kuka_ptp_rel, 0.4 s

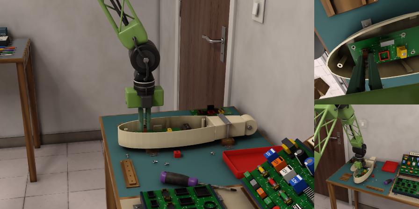R joints 3 39 114 0 28 86, 779 -40 856, 0 0 -100, 100 1 0, 8. Torso joints 594. Base. Camera 583 -1248 1414, 18 92 -36, 98 -19 0

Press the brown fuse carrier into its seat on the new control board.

PTP_REL {A1 -0.05, A2 0.97, A3 0.30, A4 0.02, A5 -1.27, A6 0.03}
GRIP(0.0)
